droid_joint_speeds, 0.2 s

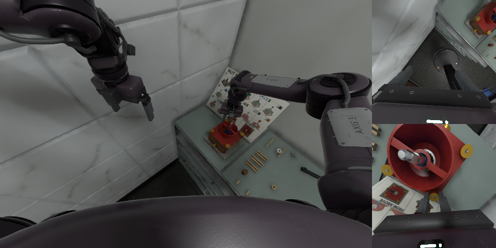R joints 90 31 -120 64 -62 12 -36, 584 -269 121, 0 0 -100, 30 95 0, 24. L joints 150 35 -124 120 -71 43 148, 394 149 441, 0 0 -100, -34 -94 0, 110. Torso joints 884. Base. Camera 129 -3 744, 57 -2 -82, -4 -100 0

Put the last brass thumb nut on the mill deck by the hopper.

[-0.23, 0.07, 0.51, -0.11, -0.30, -0.29, 1.74, 1.00, 0.01, 0.00, 0.00, -0.01, -0.01, 0.01, -0.01, 0.00, -0.004, 0.000, 0.000, 0.00]
